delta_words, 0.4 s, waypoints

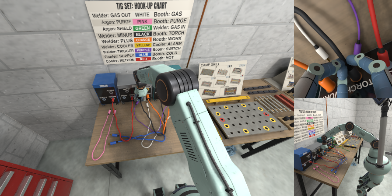R -46 614 574, -3 99 14, -63 -12 77, 2, tips 0 -4 146, 14 7 146, -6 2 142. Base. Head -8 46. Camera 685, 0 72 69, 100 0 0

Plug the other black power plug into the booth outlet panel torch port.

R up 1 near 1 tipaway 0 close 2t500493498i495498497m496504502 B500500500
